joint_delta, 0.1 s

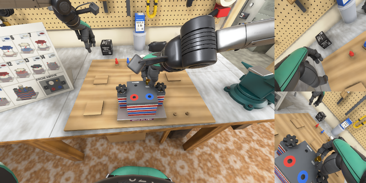R joints 133 42 -115 134 -112 57 -103, 400 -21 134, 11 3 -99, 90 42 11, 13, tips 16 33 124, 24 61 126, 6 59 126, -10 40 66, -21 39 60. L joints 127 46 -124 85 86 -57 47, 623 270 149, 0 1 -100, -99 -12 0, 46, tips 15 -17 124, 24 -77 125, 6 -77 125, -10 -40 66, -21 -39 59. Torso joints 291. Base. Head 3 44. Camera 114 5 394, 66 4 -75, 5 -100 0

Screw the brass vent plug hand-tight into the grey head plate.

R498476502496494539564487t502524491i498485495m499489494r500500497l501500497 L499499500498501500499499t500500500i500499500m500500500l500500500 B500500500 E500499
